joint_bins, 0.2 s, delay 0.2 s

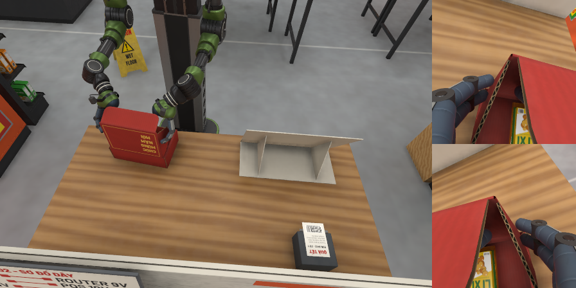R joints -4 -6 92 59 -51 61, 577 -105 181, 68 10 -73, -7 -98 -20, 32, tips 0 -24 145, 12 23 146, -12 27 148. L joints -4 -5 92 60 -51 61, 580 103 183, 68 -11 -73, 5 -98 20, 29, tips 0 22 145, 12 -21 146, -12 -27 148. Torso joints 822. Base. Camera 1139 430 955, -60 -10 -80, -20 98 2

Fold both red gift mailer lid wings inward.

128 128 128 128 128 128 32 128 128 128 128 128 128 128 127 128 128 128 128 128 128 128 59 128 128 128 128 128 128 128 130 127 128 128 128 128
